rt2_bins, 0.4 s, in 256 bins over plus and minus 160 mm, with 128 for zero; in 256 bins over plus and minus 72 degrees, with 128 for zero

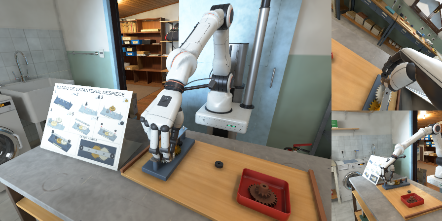R 708 -10 973, 0 0 -100, 100 -2 0, 19, tips 21 46 176, 34 88 178, 9 86 178, -14 60 80, -31 60 72. Base. Camera 1104 210 1306, -80 -46 -38, -49 87 -2

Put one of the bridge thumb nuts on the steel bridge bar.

0 134 103 152 128 127 148 248 128 128 128 128 128 128 128 128 128 128 128 128 128 128 128 128 128 128
